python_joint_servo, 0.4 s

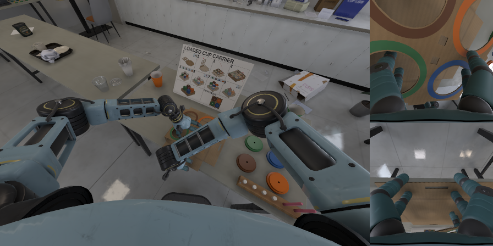R joints 82 -9 -124 99 -117 74 -127, 315 50 11, 28 -13 -95, 40 91 0, 74, tips 18 -45 131, 19 45 131, -19 45 131, -19 -45 131. L joints 69 33 -95 94 -93 51 -35, 444 9 59, -2 -47 -88, -2 -88 47, 112, tips 19 66 131, 19 -66 131, -19 -62 133, -19 66 131. Torso joints 737. Base. Head 6 56. Camera 121 9 631, 55 5 -83, 10 -100 0
right.servo_j([1.434, -0.154, -2.158, 1.727, -2.043, 1.287, -2.218])
right.gripper.move(0.074)
right.move_thumb(0.018, -0.045, 0.131)
right.move_index(0.019, 0.045, 0.131)
right.move_middle(-0.019, 0.045, 0.131)
right.move_ring(-0.019, -0.045, 0.131)
left.servo_j([1.205, 0.579, -1.664, 1.643, -1.623, 0.888, -0.608])
left.gripper.move(0.112)
left.move_thumb(0.019, 0.066, 0.131)
left.move_index(0.019, -0.066, 0.131)
left.move_middle(-0.019, -0.062, 0.133)
left.move_ring(-0.019, 0.066, 0.131)
torso.move(0.737)
base.move(0.000, 0.000, 0.000)
head.move(0.100, 0.980)

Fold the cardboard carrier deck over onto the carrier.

right.servo_j([1.418, -0.151, -2.168, 1.704, -2.039, 1.262, -2.244])
right.move_index(0.019, 0.046, 0.131)
right.move_middle(-0.019, 0.049, 0.131)
right.move_ring(-0.019, -0.046, 0.132)
left.servo_j([1.199, 0.516, -1.693, 1.620, -1.766, 0.850, -0.345])
left.move_middle(-0.019, -0.066, 0.131)
torso.move(0.736)
